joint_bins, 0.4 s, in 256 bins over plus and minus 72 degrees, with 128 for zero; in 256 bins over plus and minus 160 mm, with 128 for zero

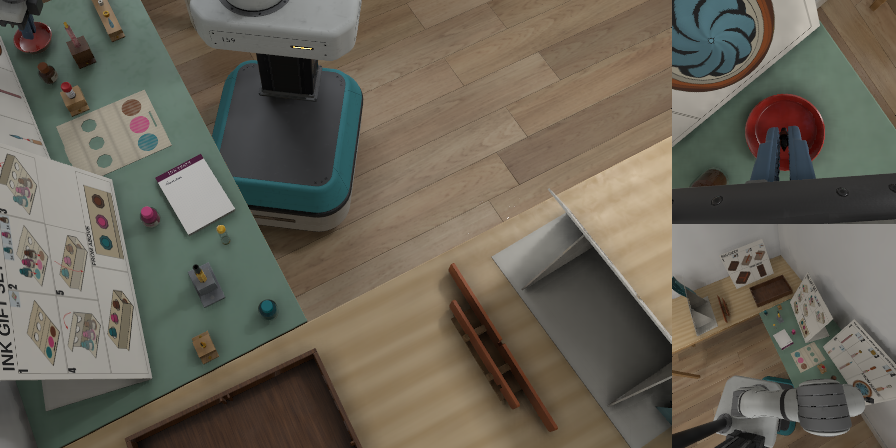R joints 78 39 116 0 14 -170, 168 -497 39, 4 -17 -98, -100 -4 -3, 8. Torso joints 502. Base. Camera 1018 297 1206, -38 -5 -92, -13 99 0

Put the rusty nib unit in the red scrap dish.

128 129 128 128 128 129 56 128 128 128 128
